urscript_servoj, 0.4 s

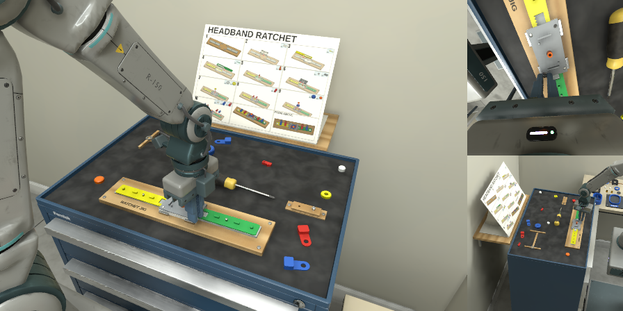R joints 23 8 10 134 -2 38 -91, 386 -78 37, 0 0 -100, 98 -18 0, 8. Torso joints 550. Base. Camera -39 -368 538, 74 35 -57, 43 -90 0
servoj([0.3944, 0.1346, 0.1690, 2.3410, -0.0381, 0.6648, -1.5869])
rq_move(237)
set_torso([0.550])
set_base([0.000, 0.000, 0.0000])

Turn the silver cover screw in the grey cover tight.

servoj([0.2818, 0.1221, 0.0611, 2.3562, -0.0177, 0.6622, -0.6320])
rq_move(255)
set_base([0.000, 0.000, 0.0003])
